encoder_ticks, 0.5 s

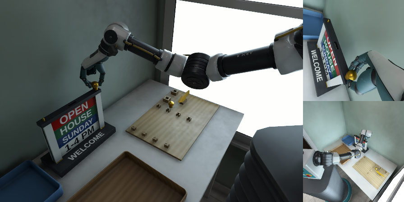R joints 42 39 67 41 -77 -17, 571 -524 258, -1 0 -100, 100 4 -1, 21, tips 14 29 123, 24 65 125, 6 65 124, -10 40 64, -21 39 58. Torso joints 456. Base. Camera 438 218 698, -11 -81 -58, -99 11 3
2521,2487,2812,2513,1166,1858,21,14,29,123,24,65,125,6,65,124,-10,40,64,-21,39,58,456,0,0,2048

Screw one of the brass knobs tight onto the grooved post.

2535,2339,2801,1981,1096,2524,6,18,51,116,22,52,121,6,54,121,-10,40,60,-21,39,54,456,0,0,2048
